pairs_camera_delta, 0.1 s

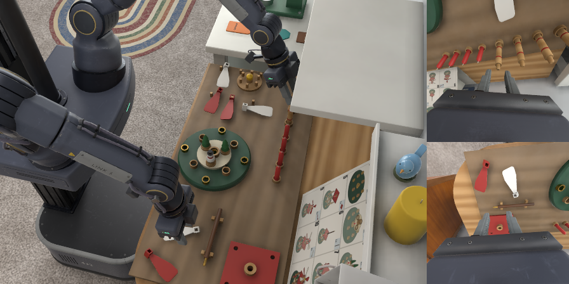R -66 206 1026, 16 61 78, 26 -79 56, 37. L 230 -132 1287, 41 73 55, 57 -67 47, 30. Base. Camera 1106, -3 -59 -81

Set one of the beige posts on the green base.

R: position x=+0 y=+0 z=+0 | L: position x=+1 y=+14 z=+20 rotation rx=+0.4 ry=+0.4 rz=+0.2 | base forward=+0 left=+0 turn_left=+0.0
